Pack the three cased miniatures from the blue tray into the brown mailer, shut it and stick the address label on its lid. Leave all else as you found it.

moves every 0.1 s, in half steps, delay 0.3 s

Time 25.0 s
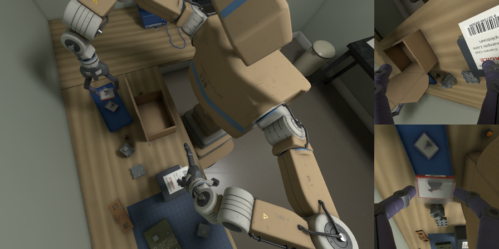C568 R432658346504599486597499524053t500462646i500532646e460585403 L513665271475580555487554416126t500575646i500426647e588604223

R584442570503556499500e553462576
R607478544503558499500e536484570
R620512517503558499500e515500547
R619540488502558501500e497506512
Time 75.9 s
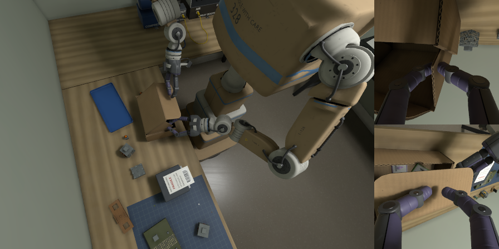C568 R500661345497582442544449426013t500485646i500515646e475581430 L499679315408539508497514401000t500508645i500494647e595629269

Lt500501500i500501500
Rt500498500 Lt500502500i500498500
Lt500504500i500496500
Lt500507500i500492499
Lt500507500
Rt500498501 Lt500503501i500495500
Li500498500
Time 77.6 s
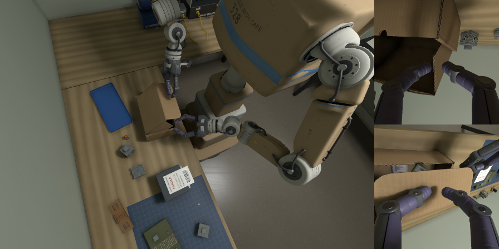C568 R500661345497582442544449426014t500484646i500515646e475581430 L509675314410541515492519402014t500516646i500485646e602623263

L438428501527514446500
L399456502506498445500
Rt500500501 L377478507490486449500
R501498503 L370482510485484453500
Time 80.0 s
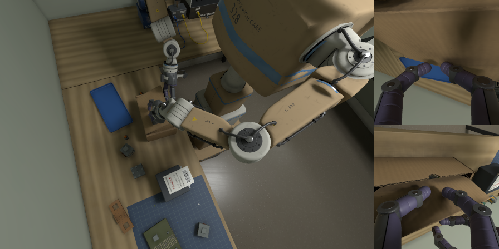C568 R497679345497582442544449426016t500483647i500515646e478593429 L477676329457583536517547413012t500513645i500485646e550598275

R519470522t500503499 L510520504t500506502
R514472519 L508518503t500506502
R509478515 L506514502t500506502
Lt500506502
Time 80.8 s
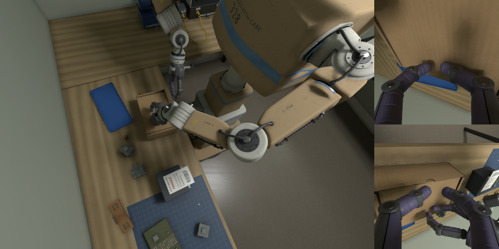C568 R504672351497581442544449426014t500484646i500515646e476590434 L479682330457583536517547413012t500513645i500485646e551602276

R494494520504502500500 L503476502t500516503
R490490534511506502500 L507452497502490501500t500516502i500496500
R488488545515512502500 L515428491507472504500t500506500
R486486552519516503500e495458490 L534432479509454508500t500495499e539490449
R482484562525518506500e496450481 L552450467513440513500t500492499e559508445
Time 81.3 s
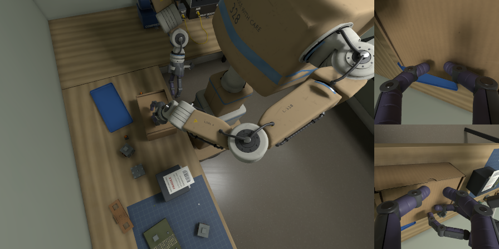C568 R503672353497582443544450425019t500481646i500517646e476589435 L479680331458583536517547413024t500523647i500482646e551601275

R479484567528520508500e498448473 L566476459518434516500t500493499e578534448
R477484570528522508500e500450469 L571494455523432519500e594552456
R478486569528522508500 L569504458525438520500e599556468
R480486561526520507500 L561506463523448519500e598562484
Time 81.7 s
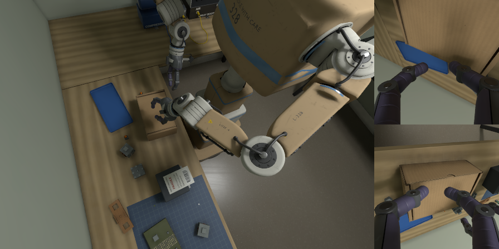C568 R500669364490589455537461416022t500480646i500519646e475582433 L485668326444578526538553424028t500524647i500480647e559599266

R481488556523518508500 L556506467520452520500e598572503
R481488552521516508500 L552506467520456520500e594580524
R483488549517514506500 L551508464521458523500e589582542
R486490548516512505500 L552510462522458526500e583576552
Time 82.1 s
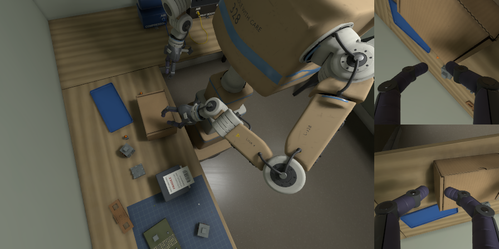C568 R495667376481594471527477407022t500480646i500519646e475573428 L496667319428568512556568452024t500521646i500480647e578610259

R486490548516512505500 L560510458522456528500e577562551
R486490545515512507500e505480489 L564508455521456530500e569542541
R487492539511508505500e504476493 L556508460516466524500e557524526
R493492529505504503500e502478501 L542504472508482514500
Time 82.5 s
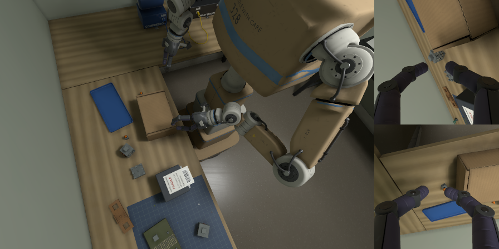C568 R490665388473596488516492402022t500480646i500519646e476568425 L508669310417555497555582486024t500521646i500480647e597625265

R495496518e499486509 L524502484
R499498509
L502498501
R502496501
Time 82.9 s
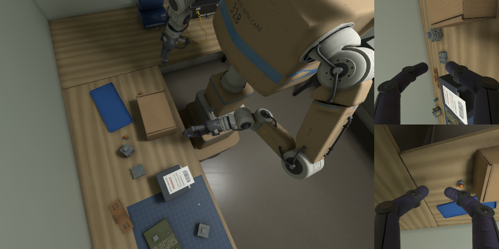C568 R488663396470595496511500401022t500480646i500519646e477563424 L519670302411544484543590508024t500521646i500480647e609630270

hold
B504503508
B513508524
B523514542
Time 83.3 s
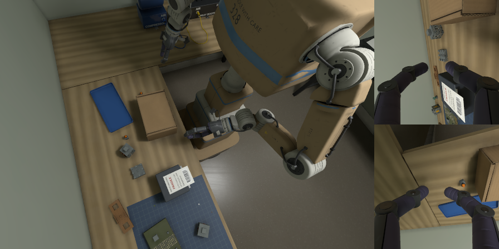C568 R487663397469595497510500401022t500480646i500519646e477563424 L520670301411543483542590509024t500521646i500480647e610630269

B530519556
B532521560
B530520557
R505496503500500500500 B524515544
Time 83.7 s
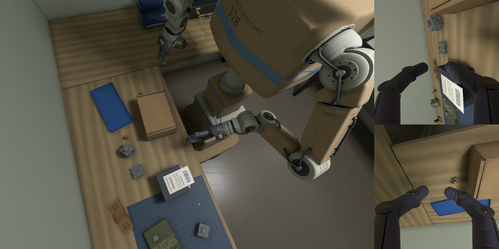C568 R484663387469595494517499401022t500480646i500519646e471563413 L522670294412543477541590511024t500521646i500480647e613630267

B514509527
hold
hold
hold
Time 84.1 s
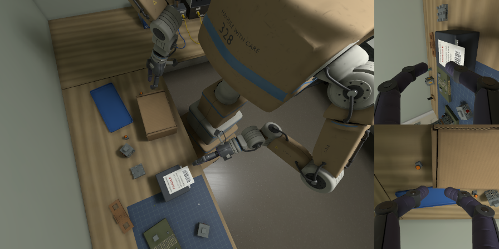C568 R476663358471595490532500405022t500480646i500519646e460563383 L529671271417543464539590518024t500521646i500480647e624630261

hold
hold
hold
hold
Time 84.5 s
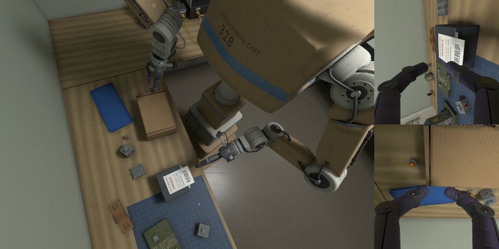C568 R476663356471595489534500406022t500480646i500519646e460563380 L531670271418543462538591518024t500521646i500480647e625630261

hold
hold
hold
L499516497
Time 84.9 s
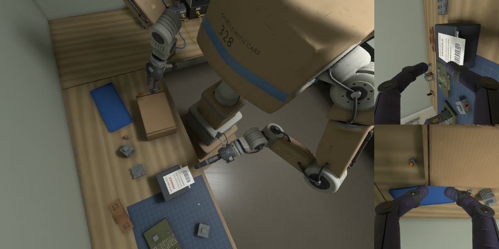C568 R476663355471595490534500406022t500480646i500519646e460563380 L530670270418543463539590518024t500521646i500480647e625630260

L497536493
L495548490
L493554489
L491554487
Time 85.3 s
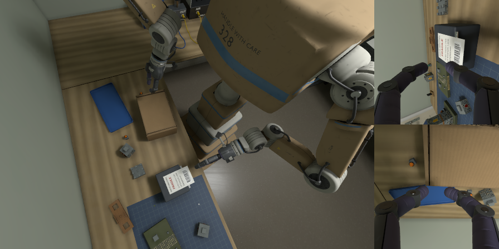C568 R476663355471595490534500406022t500480646i500519646e460563380 L530672270418543463539590518024t500521646i500480647e625630261

L490548489498500499500
L483532489
L478514491500500500500
L476502489
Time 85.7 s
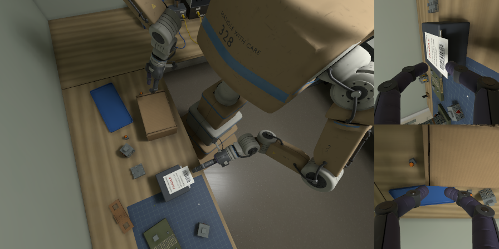C568 R476663355471595490534500406022t500480646i500519646e460563380 L529683267418542462538591518024t500521646i500480647e623631262

L478500491e479498492
L486498496e483498494
hold
hold
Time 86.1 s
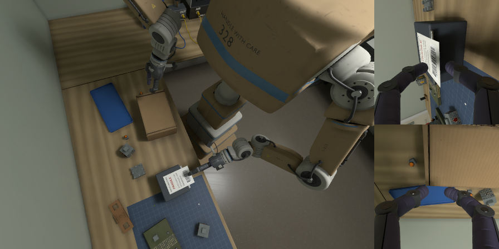C568 R476663355471595490534500406022t500480646i500519646e460563380 L524688265418542462538591518024t500521646i500480647e620633262

hold
Lt500495500i500505500
hold
Lt500495500i500505500
Lt500495500i500505500
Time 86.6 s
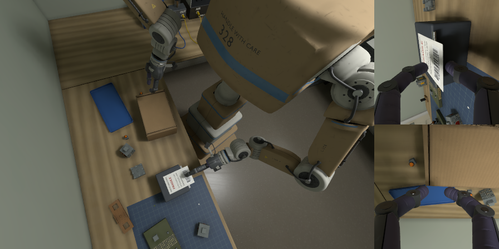C568 R476663355471595490534500406022t500480646i500519646e460563380 L522688264418542462538591518024t500521646i500480647e618632262

Lt500495500i500505500
Lt500495500i500505500
Lt500494500i500505500
Lt500495500i500505500
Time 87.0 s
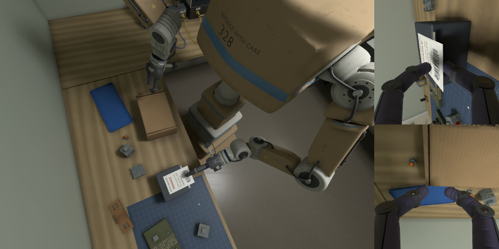C568 R476663355471595490534500406022t500480646i500519646e460563380 L522688264418542462538591518013t500515646i500485647e618632262

Lt500495500i500505500
Lt500499499i500502499
Lt500495497i500508496
Lt500490494i500515492
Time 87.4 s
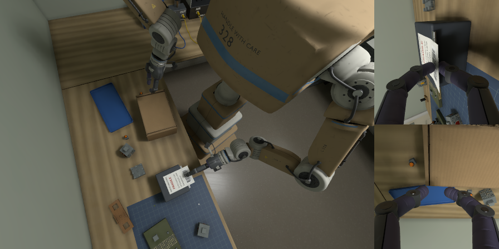C568 R476663355471595490534500406022t500480646i500519646e460563380 L522688264418542462538591518000t500508646i500491647e618632262

Lt500487493i500518490
Li500518491
L502496501t500488494
L502494504
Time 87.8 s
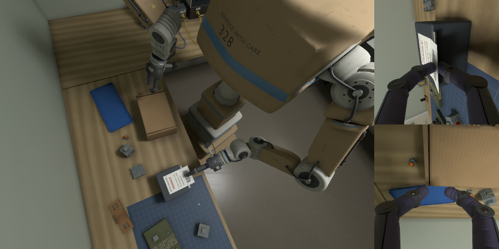C568 R476663355471595490534500406022t500480646i500519646e460563380 L522688264418542462538591518000t500507646i500492646e618632262

L502492504t500489495
L502492504
L503490502
L503488502
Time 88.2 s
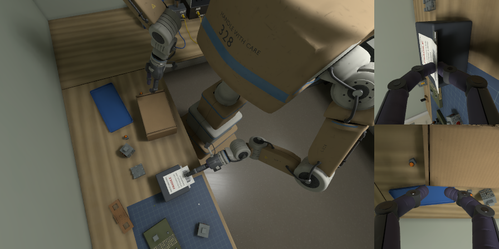C568 R476663355471595490534500406022t500480646i500519646e460563380 L522687264418542462538591518000t500505645i500493646e618632261

hold
hold
L505488503
L510472506
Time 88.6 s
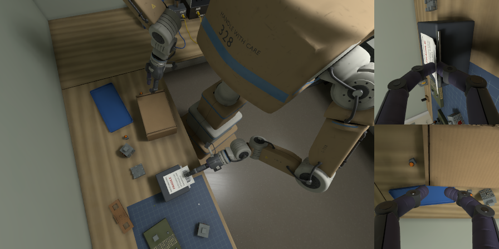C568 R476663355471595490534500406022t500480646i500519646e460563380 L522686264418542462538591518000t500505645i500493646e618632261

L515456510
L523448512
L531442515
L538440519
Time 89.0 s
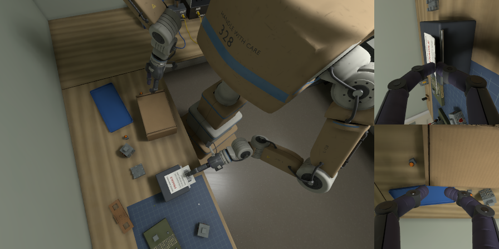C568 R476663355471595490534500406022t500480646i500519646e460563380 L523684264418542462538591518000t500505645i500493646e620631260

L539448520
L531460518
L521474511e521502511
hold
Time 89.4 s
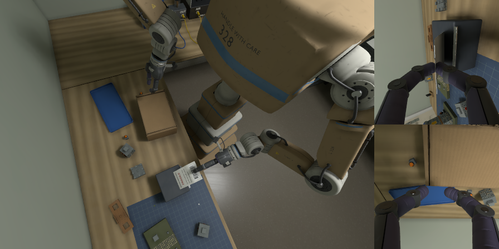C568 R476663355471595490534500406022t500480646i500519646e460563380 L529672267418543462539590518000t500505645i500493646e626629259

hold
hold
hold
L491492522499508497500
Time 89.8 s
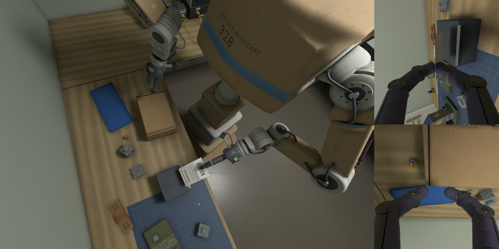C568 R476663355471595490534500406022t500480646i500519646e460563380 L534667269418543462539590518000t500505645i500493646e630629260

L481486545500520496500
L465480566503542492500
L455480578505564489500
L449482584503576488500
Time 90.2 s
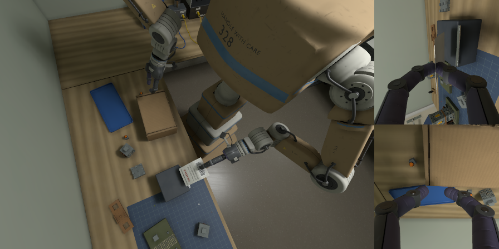C568 R476663355471595490534500406022t500480646i500519646e460563380 L533667270417543463539590517000t500505645i500493646e630629261

L448488586504580490500
L447494584504580493500e420428440
L441500581507580497500e400446460
L435502580509582501500
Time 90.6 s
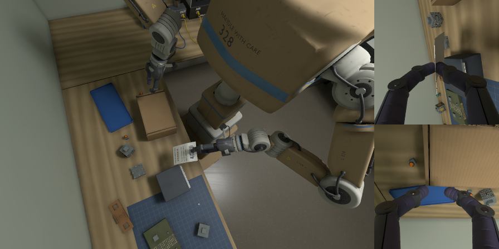C568 R476663355471595490534500406022t500480646i500519646e460563380 L523663286412548498548588501000t500505645i500493646e625619249

L428504580508582505500
L423506577511580509500
L420506575513576513500
L422506567515566514500
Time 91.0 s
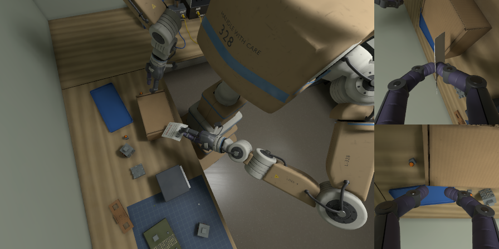C568 R476663355471595490534500406022t500480646i500519646e460563380 L511663304425548546542588478000t500505645i500493646e606609241

L429506559513552513500
L441504548508534510500
L456502536504516505500
L476500520
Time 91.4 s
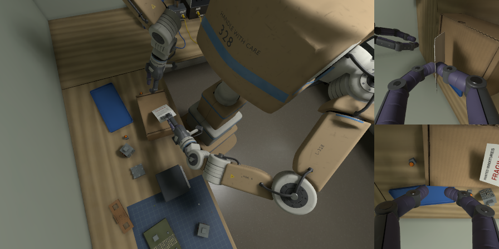C568 R476663355471595490534500406022t500480646i500519646e460563380 L496665320456536582519593469000t500505645i500493646e576609251

hold
hold
hold
hold
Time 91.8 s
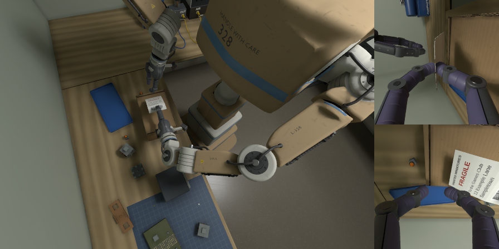C568 R476663356471595489534500406022t500480646i500519646e460563380 L486666328469531590510595471000t500505645i500493646e560609266

L502496501
hold
L503496499
hold
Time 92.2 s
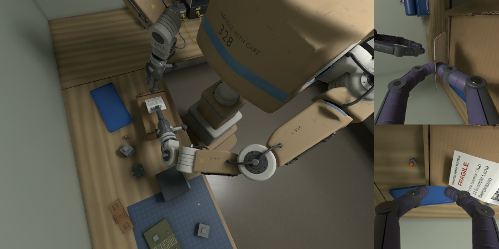C568 R476663356471595490534500406022t500480646i500519646e460563380 L486666328468531590510595471000t500505645i500493646e560609266

L503496499
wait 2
R503518495 L501514503
R503540488500498500500 L497532505499498502500
R502552485 L497540505494496498500
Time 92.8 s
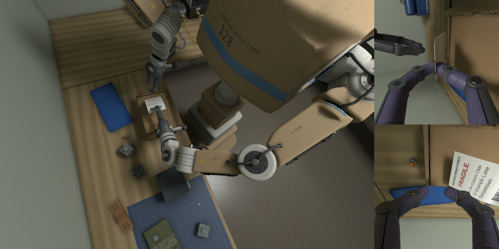C568 R476663356471595490534500406022t500480646i500519646e460563380 L486666327468531590510595471000t500505645i500493646e560609265

R502552485499498502500 L498540503489496495500
R505544489 L502532501481498493500
R506536490 L504524498475500491500
R506530494 L505514496477500492500
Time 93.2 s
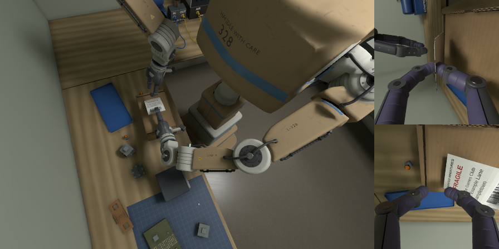C568 R476670353472595490534500406022t500480646i500519646e460569378 L485672328467532589511595469000t500505645i500493646e558612270

R505528496 L505508496484500495500
R504526498 L506502499492500497500
R504522498 L504498500
R503512499
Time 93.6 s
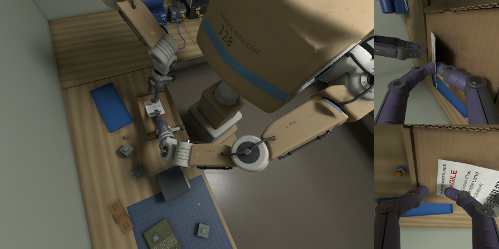C568 R476679351471595489535500406022t500480646i500519646e461577376 L485678327469547583516588456000t500505645i500493646e556610271

hold
L502498501
Ri500501501
hold
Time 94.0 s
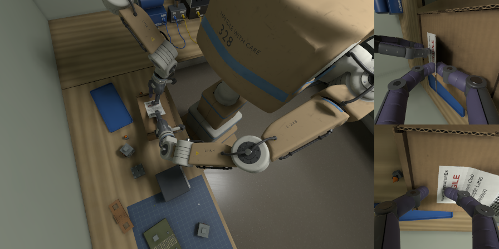C568 R476683351471595489535500406021t500480646i500518646e461581376 L485679327470550581517587453000t500505645i500493646e556609270

Lt500493496i500514493
Lt500498499i500505498
Lt500501500i500499500
Ri500502501 Lt500503500i500497500
